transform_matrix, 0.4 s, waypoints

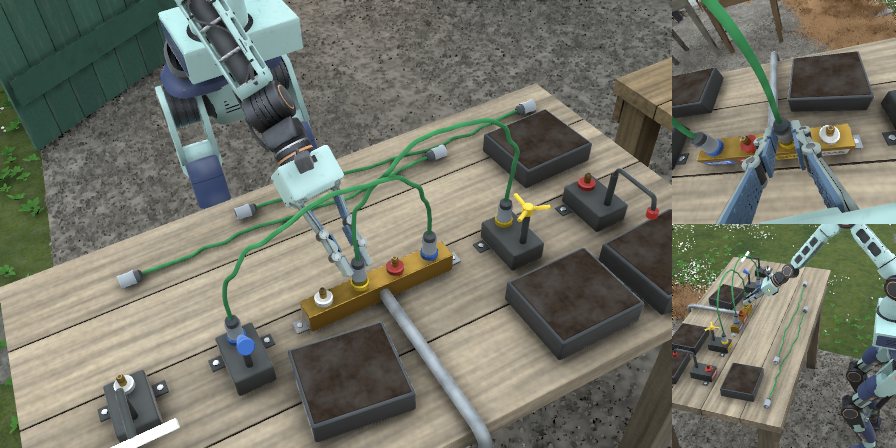R 734 -31 90, 75 11 -65, 14 -99 0, 23. Base. Camera 1409 -306 900, -66 25 -71, 43 90 -9
matrix: 0.641 0.140 0.755 0.734 0.092 -0.990 0.106 -0.031 0.762 0.001 -0.648 0.090; gripper: 0.023
base: 0.000 0.000 0.000

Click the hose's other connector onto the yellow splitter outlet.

matrix: 0.647 0.140 0.749 0.733 0.090 -0.990 0.107 -0.032 0.757 -0.001 -0.654 0.062; gripper: 0.000
